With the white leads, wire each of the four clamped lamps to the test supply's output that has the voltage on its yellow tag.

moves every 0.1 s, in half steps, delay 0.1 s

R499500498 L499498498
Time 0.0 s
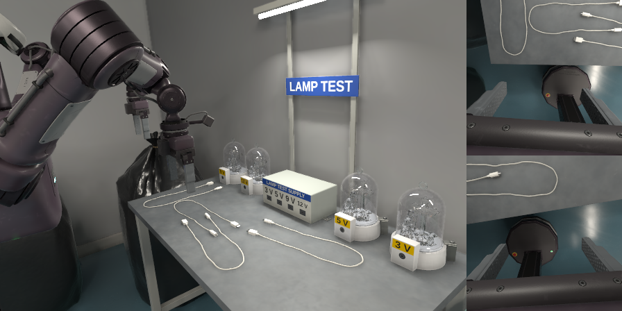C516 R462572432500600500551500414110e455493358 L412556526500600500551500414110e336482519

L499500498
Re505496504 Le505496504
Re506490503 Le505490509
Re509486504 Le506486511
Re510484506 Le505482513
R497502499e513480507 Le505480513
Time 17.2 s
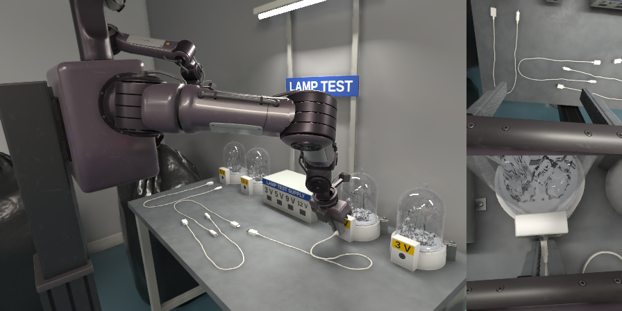C516 R573629462536590525557500418011e531527381 L461556545500600500557500418110e387468541

hold
hold
hold
R496498497500500500512
hold
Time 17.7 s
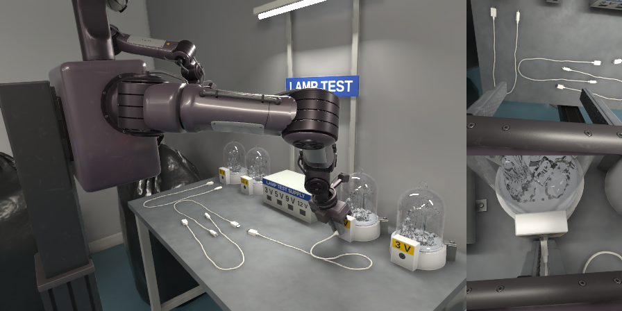C516 R573629462537589526557500418011e531527381 L461556545500600500557500418110e387468541

hold
hold
R496494497500500500515
R486478491
R474458484500498500500
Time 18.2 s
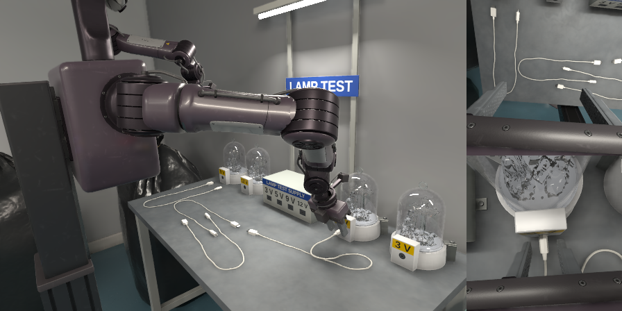C516 R571627461537589526557500418038e531526379 L461556545500600500557500418110e387468541

R462450484500484500500
R451450488500466500500
R438458499500452500500
R428470509500442500500e492478472
R425484517500438500500
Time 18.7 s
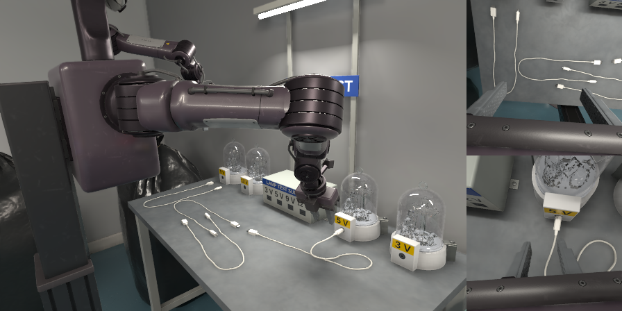C516 R556615459526589537582500443038e528519367 L461556545500600500557500418110e387468541

R428494522500438500500
R430500526500438500500
R433502527500438500500
R432504525501438502500
R432504525501438502500e513494538
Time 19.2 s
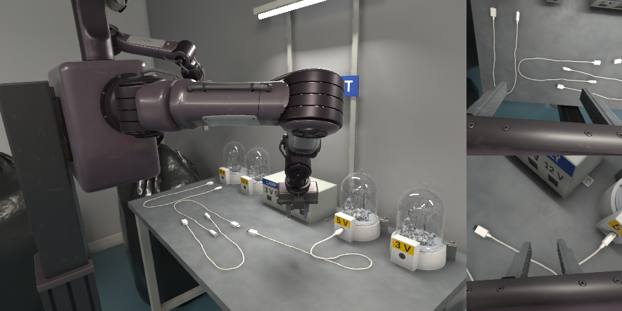C516 R537615466500589545600500499038e529519368 L461556545500600500557500418110e387468541

R433506527500438500500e515492549
R433508527500438500500e514494556
R430512526500438500500
R430514526500440500500
R435518523500450500500
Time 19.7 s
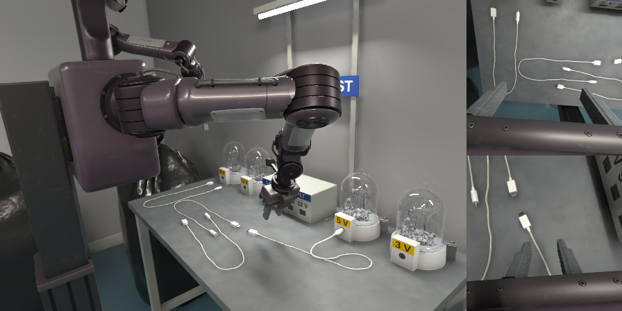C516 R518619474474589537583500556038e532517383 L461556545500600500557500418110e387468541

R445520520500460500500
R462516513500472500500
R474510507502482499500
R487504500
R495500498500498500500
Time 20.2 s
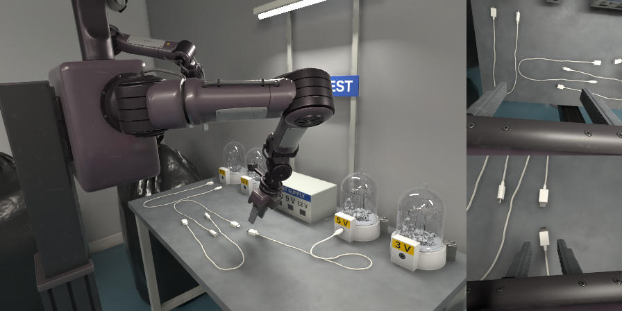C516 R509623478466589531567500574038e532519393 L461556545500600500557500418110e387468541

hold
hold
R494526506500500500500
R488552511
R489552508500498500500e495526534
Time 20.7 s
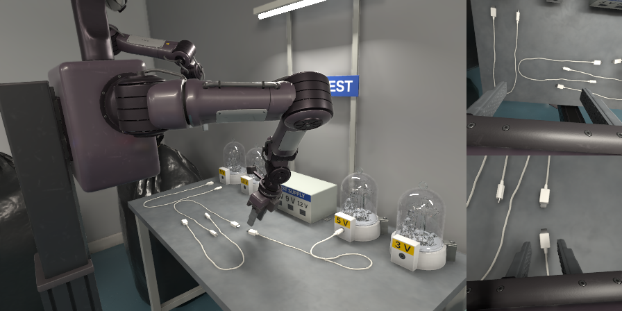C516 R507628479466589530566500575038e532523396 L461556545500600500557500418110e387468541

R494538506
R496524502
R497514499
R499506498
hold
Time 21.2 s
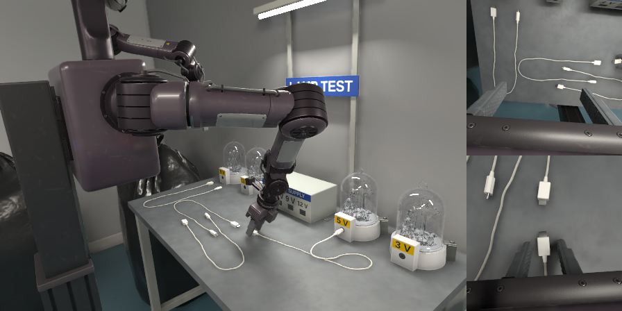C516 R507635480466589530566500575038e531526400 L461556545500600500557500418110e387468541

hold
R499498498500500500462
hold
hold
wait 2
R499500498
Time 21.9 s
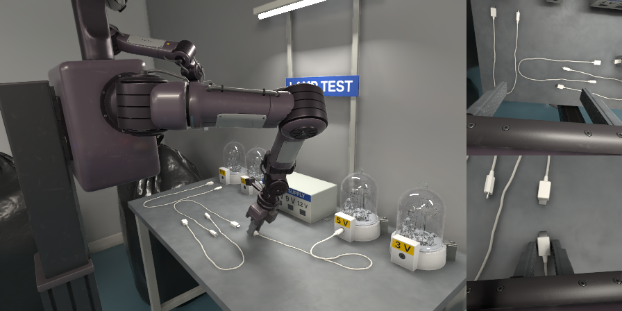C516 R507635480465589530566500575017e531526400 L461556545500600500557500418110e387468541

hold
hold
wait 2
R502482504500506500500
R505464513500514500500
R509460525500532500500
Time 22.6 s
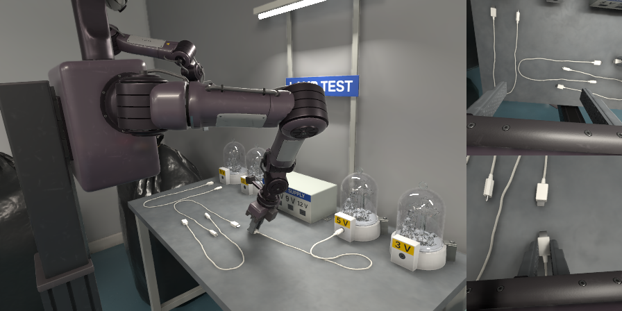C516 R507631482467589531570500572016e532524398 L461556545500600500557500418110e387468541

R513466534500552500500
R516474539500562500500e500508491
R516482543502566499500e498512505
R516488543502566499500e497516515
R518492543500566500500
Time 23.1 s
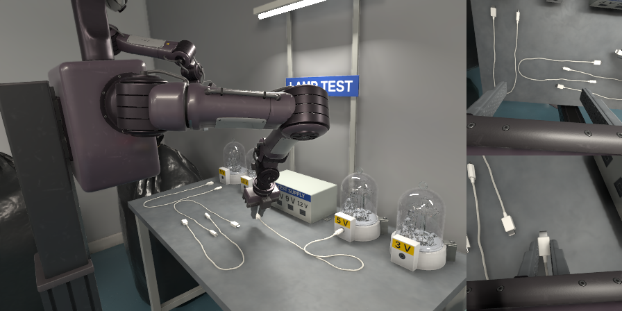C516 R512625493490589544598500522016e532527397 L461556545500600500557500418110e387468541

R518494543500568500500
R517496541500568500500
R518498538500568500500e485520558
R521500539500568500500
R522500542500568500500
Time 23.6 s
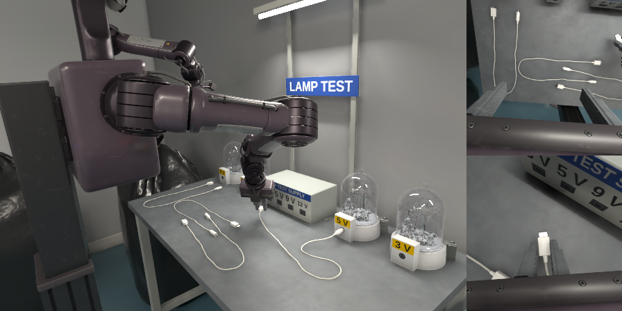C516 R518625505519589541591500458017e528533410 L461556545500600500557500418110e387468541

R524504542500566500500
R527506538499560498500
R528510531499550498500
R525510521502532499500e471512547
R521510514502516499500
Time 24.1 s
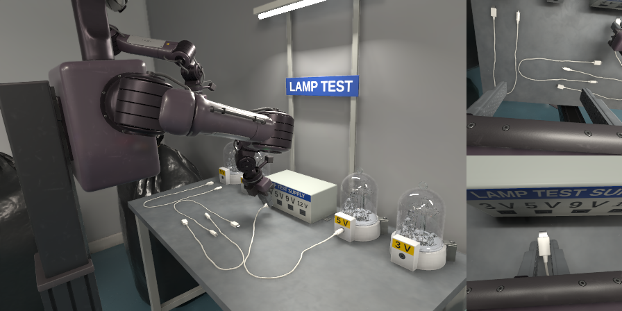C516 R525628515537589526559500419017e519540427 L461556546500600500557500418110e387468541

R514506506
R504500500501502502500
hold
R498498496500500500500
hold
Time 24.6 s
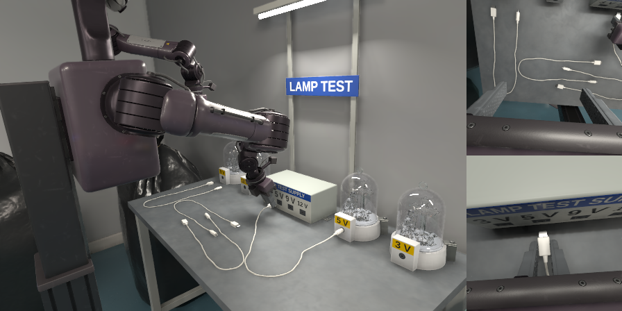C516 R527628516537589526557500418017e518541429 L461556545500600500557500418110e387468541

R504500503501498497500
R510498506503498494500
R511498508
R510498506
R509498504
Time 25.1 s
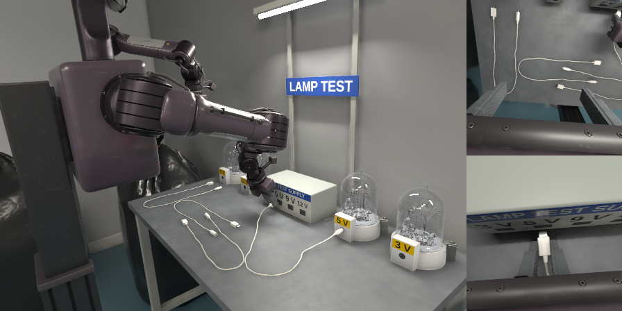C516 R529629518539588527557499418017e517541430 L461556545500600500557500418110e387468541

R511498503
R510498506
R512496505
R515496508
R519496510
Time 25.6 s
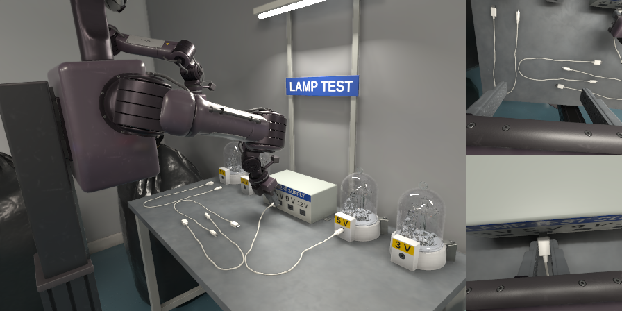C516 R531629519538589526558499418017e516541431 L460556545500600500557500418110e387468541

R524494515
R527494517
R531494520
R534494522
R538494525
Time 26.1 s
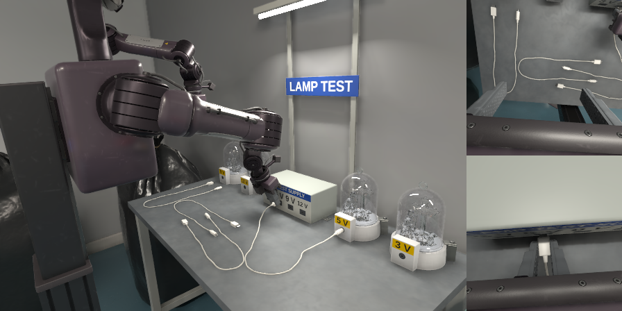C516 R531628520536590524558499419017e515541433 L460555544500600500557500418110e388468541

R542494528
R541494526
R534494522
R518496509e509494491
R501498497e515496481
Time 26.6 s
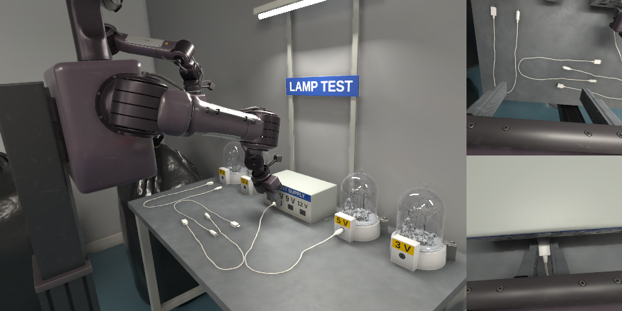C516 R532629520537590525558499418016e515540433 L460556545500600500557500418110e388468541

R495498496
R495498496
hold
hold
R498498496500500500512
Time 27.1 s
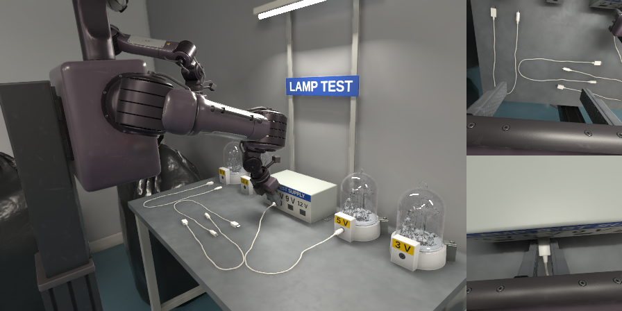C516 R532629520539588527557499418016e517540431 L461556545500600500557500418110e387468541

hold
hold
hold
hold
hold
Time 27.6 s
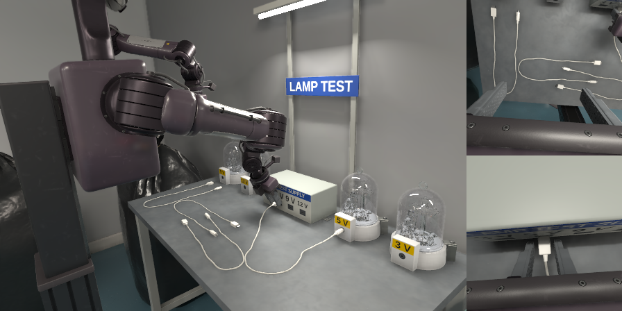C516 R531629520539588527557499418028e517540431 L461556545500600500557500418110e387468541

R497494495500500500509
R486474487
R475452475
R473436453
R481432431e537476446
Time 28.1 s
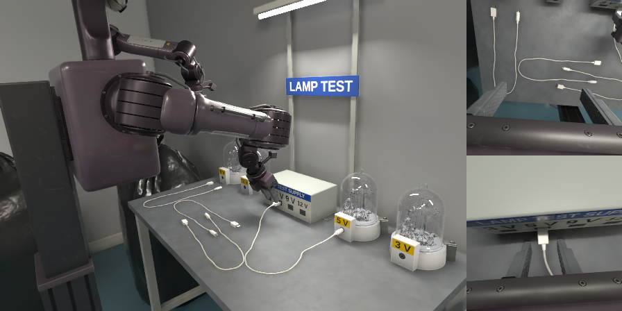C516 R527620514539588527557499418037e521538426 L461556545500600500557500418110e387468541

R500448410e541474428
R519468399e538480414
R531482396e533486404
R535490395e526488396
R537492395e517486391
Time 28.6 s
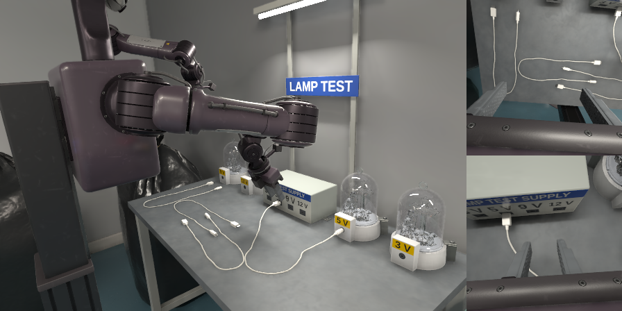C516 R532611488539588527557500418037e530532401 L461556545500600500557500418110e387468541

R535490395e509484389
R535490395e499484387
R535492395e489482386
R535492395e479480387
R536492397e469480390
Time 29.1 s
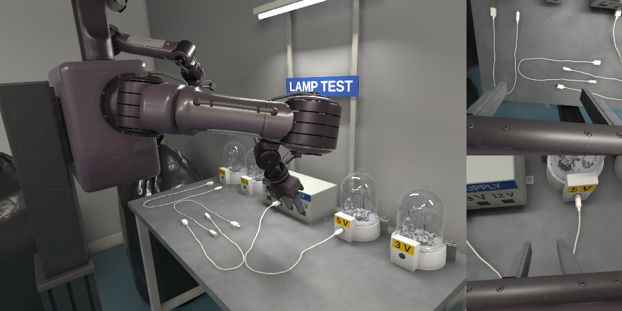C516 R542609459539588527557500418037e528527369 L461556545500600500557500418110e387468541

R536492397e458480395
R534492401e453478403
R529492417
R520494440
R510496468
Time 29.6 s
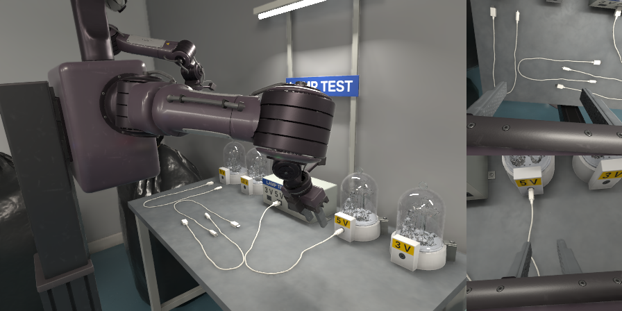C516 R551607435539588527557500418037e516522345 L461556545500600500557500418110e387468541

hold
hold
hold
hold
hold
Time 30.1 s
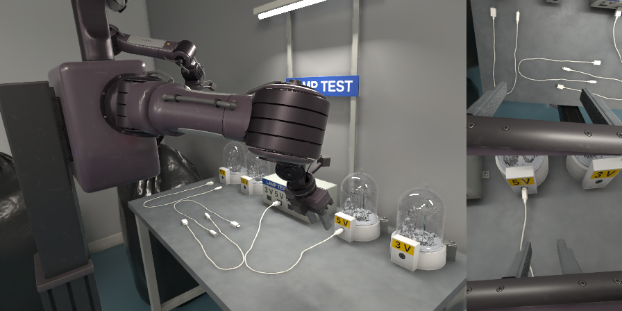C516 R551607434539588527557499418037e515522344 L461556545500600500557500418110e387468541

hold
hold
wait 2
L495500503
L491500509501502497500
L489502517502502495500
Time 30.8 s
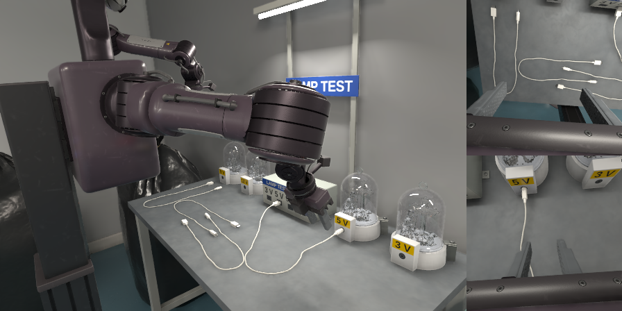C516 R551607434539588527557499418037e515522344 L461556546501600500557500418110e386469541

L485504524502502495500e484502499
L481506528502504495500e480500497
L478506532503504492500e473506501
L478510534503504489500e465512503
L472514537503506489500e461516503
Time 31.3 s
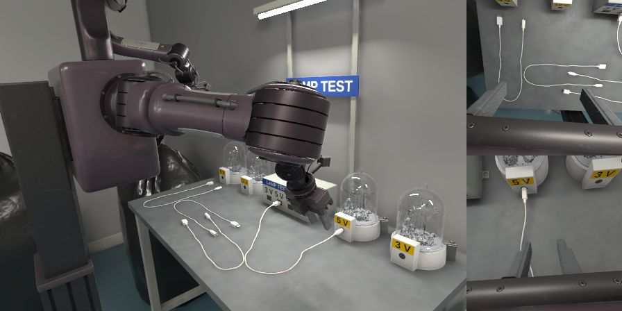C516 R551607434539588527557499418037e515522344 L456558554508600502554497416110e377471541

L470518538502508487500e458520502
L471524536502508487500e455524501
L471530531501508486500e454530502
L473534526501510486500e452536503
L474540518501510484500e453544505
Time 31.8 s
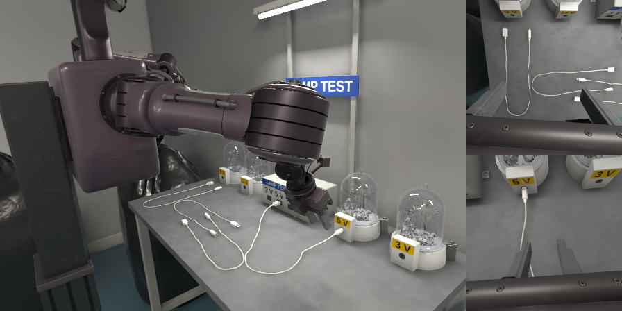C516 R551607434539588527557499418037e515522344 L449566564521598502546492411110e363479542

L479548511501508484500e455550505
L485554501498508483500e461558507
L490560489494510485500e466566509
L500564478494512485500e474572511
L510566463493512486500e480580513
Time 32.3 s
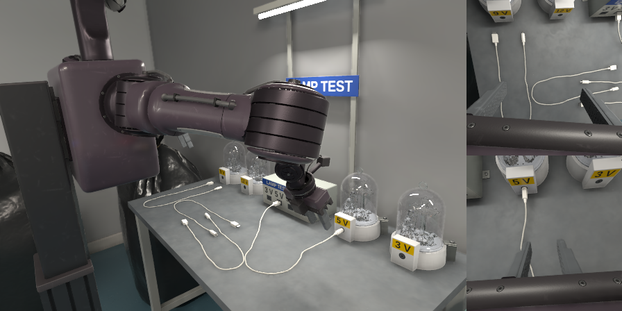C516 R551607434539588527557499418037e515522344 L446580564535594496536483408110e354492543

L521568450493514486500e494578514
R498500496 L533568438493520486500e502582517
L542564426493524486500e513584520
L550558415493526488500
L553552407496528488500e534576521
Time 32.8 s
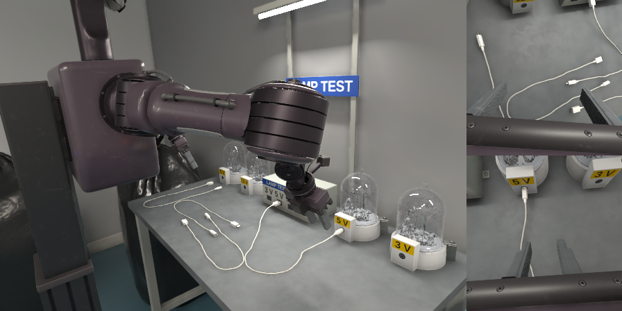C516 R551607434539588527557499418037e515522344 L456600545545587480513472405110e354518548

L551544400498532488500e542562519
L552534398501536488500e553558519
L546534394502538490500e558550519
L541528397504538491500e564540518
L535524403509538491500e566530517
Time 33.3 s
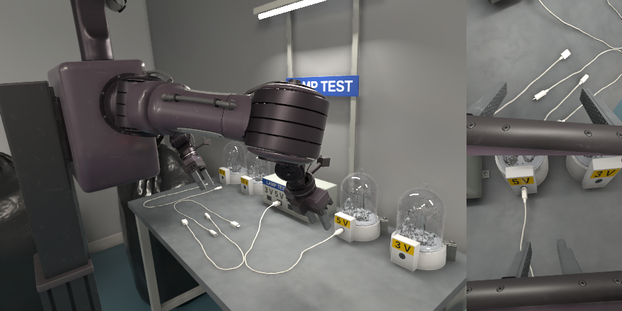C516 R551607434539588527557499418037e515522344 L470611517545583465477473406110e368533553

L526522407509538491500e567522515
L517520416510536493500e563516512
L508518426512536493500e564510509
L504518435512534493500e561502508
L499518446513532495500e560496507
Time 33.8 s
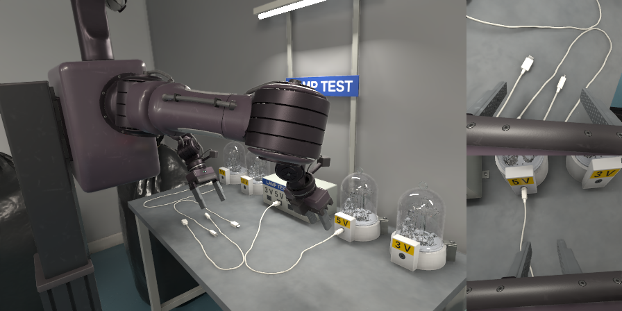C516 R551607434539588527557499418037e515522343 L475617495537584460444485418110e386536556

L493516456514530497500e556494504
L490514464512526498500e549490503
L490514473512524496500e544488502
L490514481512520496500e537488501
L491510487510516497500e531490499
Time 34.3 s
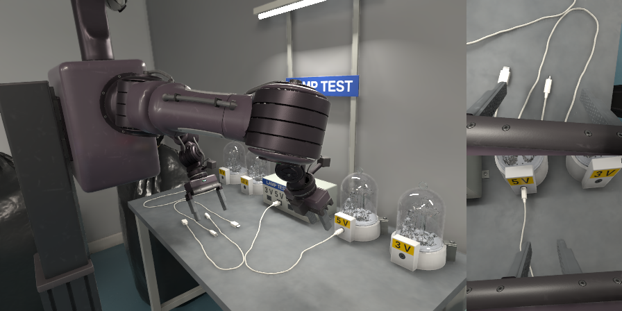C516 R551607434539588527557499418037e515522343 L473621486530588462425497434110e398533557

L491508491506514499500e524494499
L492506493504510500500e518494500
L494502497504504500500
hold
hold
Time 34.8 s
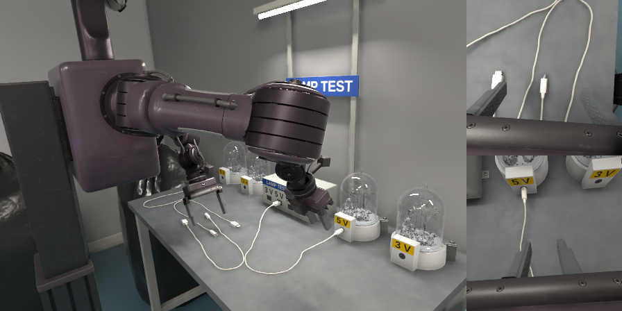C516 R551607434539588527557499418037e515522343 L472623484527589464420500439110e402532557

hold
L498500501
L500504500501500502460
L503516496505500504460
L502524495508500507460
L500516496506500503500
L499508498505500502460
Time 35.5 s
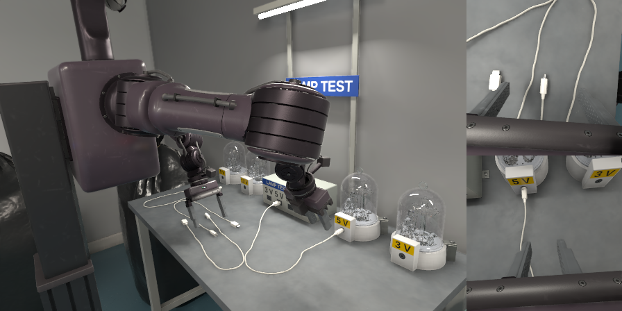C516 R551607434539588527557499418037e515522344 L473627483524591467420500440087e407534555

L498518496507500505460
L501530497511498508472
L501530497
L499522498
L496514502
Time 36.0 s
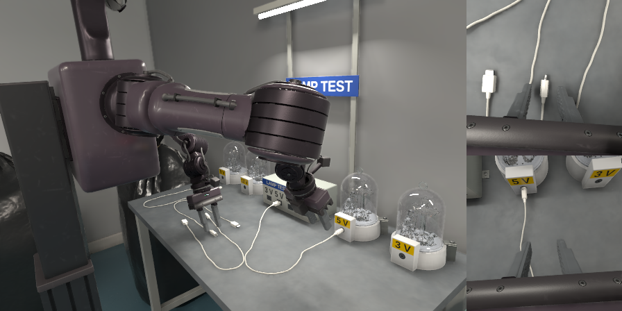C516 R551607434539588527557499418037e515522343 L473632483521594473421500439037e414537553

L496508500
L498504501500500500500
hold
hold
L497498499500500500462
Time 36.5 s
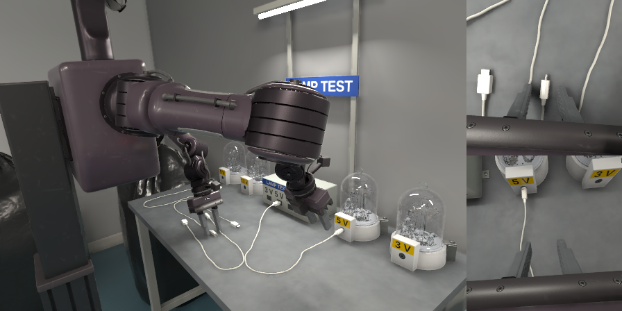C516 R551607434539588527557499418037e515522343 L473635483520594473421500439037e414538553

hold
hold
hold
hold
hold
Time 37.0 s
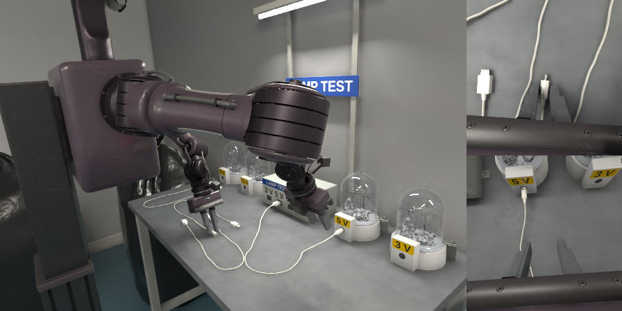C516 R551607434539588527557499418037e515522343 L473635483520594473421500439011e414538553

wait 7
L496498500
hold
hold
L499480507500498500500
L501458515500494500500
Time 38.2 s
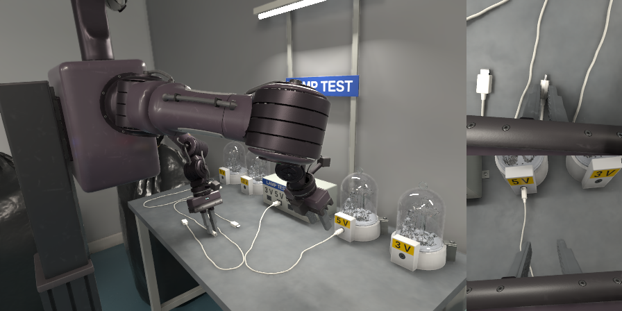C516 R551607434539588527557499418037e515522343 L473634483520594473421500439011e413537553

L501444527499484498500
L503440539499472498500e463464520
L509444563499462498500e455464517
L513456584496454497500e441472513
L513474597495448496500e433480510
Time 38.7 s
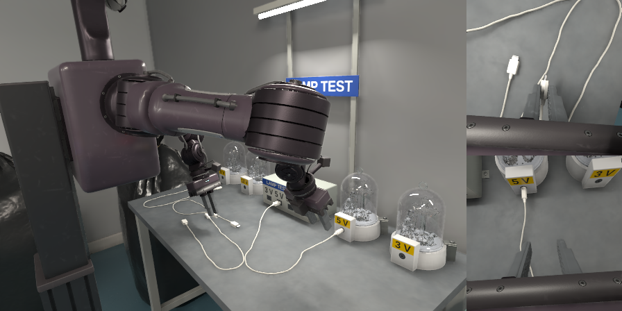C516 R551607434539588527557500418037e515522343 L475619495528594479439500421011e401528557

L513490602497444495500
L515498605500442496500
L514502603500442496500
L515502605500442496500
L515502605502442495500
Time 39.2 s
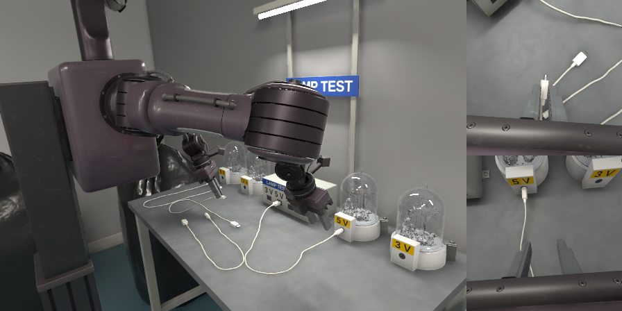C516 R551607434539588527557499418037e515522343 L480618524539592495489499401011e388527558

L517504604502442495500
L519508601502446495500e510500502
L527518594502450495500
L535526583503454496500
L537532562503464496500
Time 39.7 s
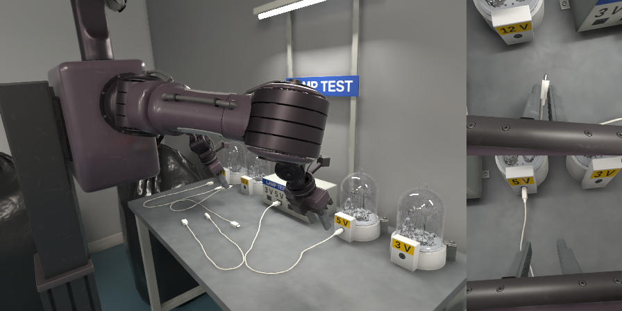C516 R551607434539588527557499418037e515522343 L486621552540590517541499409011e392529558

L536532542503474496500
R497498499 L527528526502484499500
L519520515502492499500
L510510506
L501502502500500500500
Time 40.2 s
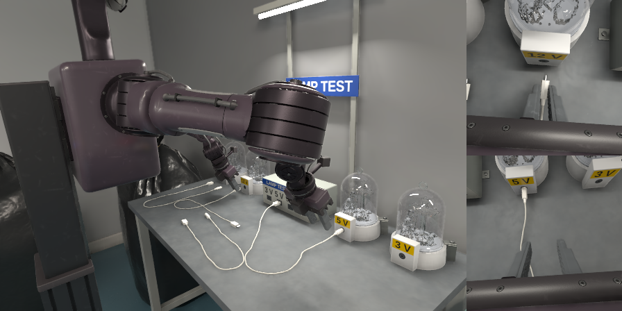C516 R551607434539588527557499418037e515522343 L495629562537589526557500418010e401534556

L497498499
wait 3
L499498498
hold
hold
L500498504497500504500
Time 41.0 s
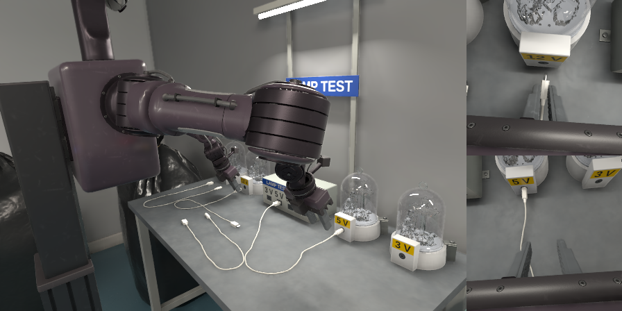C516 R551607434539588527557499418037e515522343 L495629562537589526557500418010e401534556

L500496509497500506500
L502496508497500504500
L504498507
L506498506e517498498
L508498507e521496498
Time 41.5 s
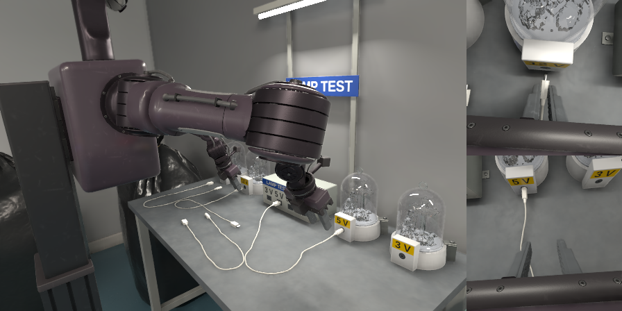C516 R551607434539588527557499418037e515522343 L496629564535591524557500418010e404533556

L508498507
L507498505
L508498507
L511498508
L515496510
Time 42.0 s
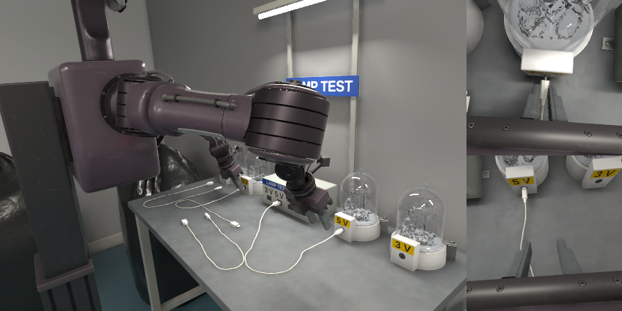C516 R551606434539588527557499418037e515522343 L498629565534591523557500418010e407533556

L518496513
L524494515
L527494517
L531492520
L535492524
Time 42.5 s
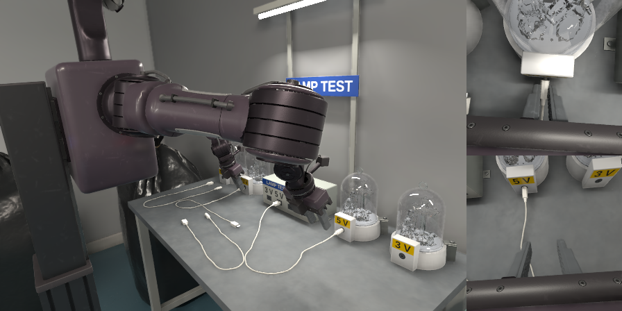C516 R550606434539588527557499418037e515522344 L499629566531592522556501417011e410534555

L539490527504498491500
L543488529
L543488529
L540488529
L522490516
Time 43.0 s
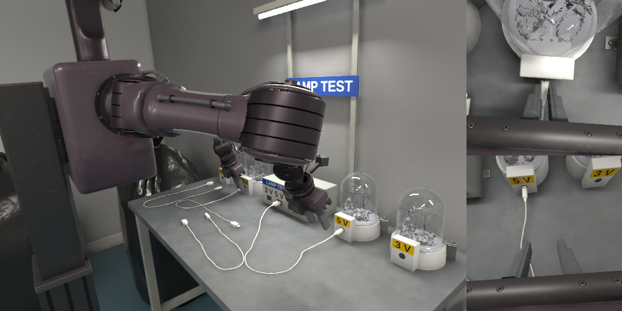C516 R550606433540588527557499418037e515522344 L499629566529593520556501417011e412534554

L504492503
L502494499
hold
hold
hold
